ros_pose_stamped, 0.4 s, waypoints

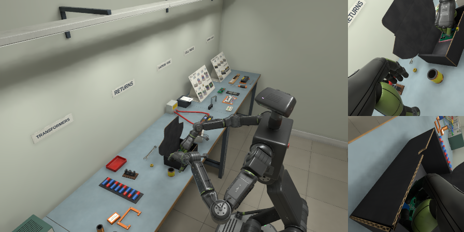R 588 -58 13, 37 -6 -93, -1 100 -6, 4, tips 16 31 108, 19 56 108, 7 45 62, -10 43 56, -22 42 51. L 476 261 192, 31 2 -95, -77 59 -24, 64, tips 15 -7 125, 21 -86 126, 4 -86 125, -12 -87 122, -28 -89 109. Base. Camera -43 1206 1185, 42 -74 -52, -87 -49 -1
right_pose: {position: {x: 0.5882, y: -0.0582, z: 0.0125}, orientation: {x: -0.010, y: 0.981, z: -0.031, w: 0.190}}
right_gripper: {position: 0.0038}
right_thumb: {thumb_x: 0.0160, thumb_y: 0.0315, thumb_z: 0.1077}
right_index: {index_x: 0.0188, index_y: 0.0557, index_z: 0.1081}
right_middle: {middle_x: 0.0066, middle_y: 0.0448, middle_z: 0.0624}
right_ring: {ring_x: -0.0101, ring_y: 0.0430, ring_z: 0.0558}
right_little: {little_x: -0.0218, little_y: 0.0418, little_z: 0.0508}
left_pose: {position: {x: 0.4757, y: 0.2614, z: 0.1919}, orientation: {x: -0.450, y: 0.880, z: -0.062, w: 0.142}}
left_gripper: {position: 0.0639}
left_thumb: {thumb_x: 0.0145, thumb_y: -0.0074, thumb_z: 0.1248}
left_index: {index_x: 0.0210, index_y: -0.0862, index_z: 0.1258}
left_middle: {middle_x: 0.0041, middle_y: -0.0864, middle_z: 0.1253}
left_ring: {ring_x: -0.0124, ring_y: -0.0870, ring_z: 0.1216}
left_little: {little_x: -0.0279, little_y: -0.0888, little_z: 0.1090}
base: {forward: 0.0000, left: 0.0000, turn_left: 0.000}

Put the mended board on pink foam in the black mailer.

right_pose: {position: {x: 0.5881, y: -0.0580, z: 0.0121}, orientation: {x: -0.010, y: 0.982, z: -0.033, w: 0.187}}
right_gripper: {position: 0.0080}
right_thumb: {thumb_x: 0.0158, thumb_y: 0.0276, thumb_z: 0.1078}
right_index: {index_x: 0.0185, index_y: 0.0590, index_z: 0.1082}
right_middle: {middle_x: 0.0066, middle_y: 0.0446, middle_z: 0.0629}
right_ring: {ring_x: -0.0101, ring_y: 0.0435, ring_z: 0.0552}
right_little: {little_x: -0.0213, little_y: 0.0415, little_z: 0.0513}
left_pose: {position: {x: 0.4769, y: 0.2614, z: 0.1913}, orientation: {x: -0.450, y: 0.880, z: -0.061, w: 0.142}}
left_thumb: {thumb_x: 0.0146, thumb_y: -0.0072, thumb_z: 0.1248}
left_index: {index_x: 0.0210, index_y: -0.0864, index_z: 0.1258}
left_middle: {middle_x: 0.0041, middle_y: -0.0866, middle_z: 0.1254}
left_ring: {ring_x: -0.0125, ring_y: -0.0868, ring_z: 0.1216}
base: {forward: 0.0001, left: 0.0000, turn_left: 0.000}
